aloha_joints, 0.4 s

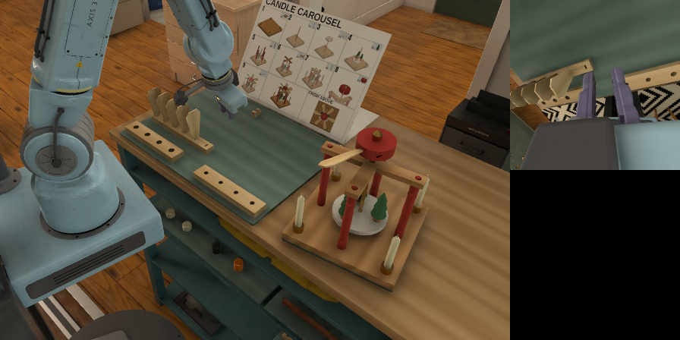R joints 21 18 26 138 -12 12 8, 433 31 152, 25 12 -96, 3 -99 -12, 19. Torso joints 586. Base. Camera -30 -710 710, 45 61 -65, 81 -59 1
[0.373, 0.322, 0.459, 2.415, -0.218, 0.206, 0.144, 0.26, 0.586, 0.000, 0.000, 0.000]

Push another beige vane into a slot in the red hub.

[0.040, 0.373, 0.399, 2.343, -0.477, 0.481, 0.377, 0.26, 0.586, 0.000, 0.000, 0.000]
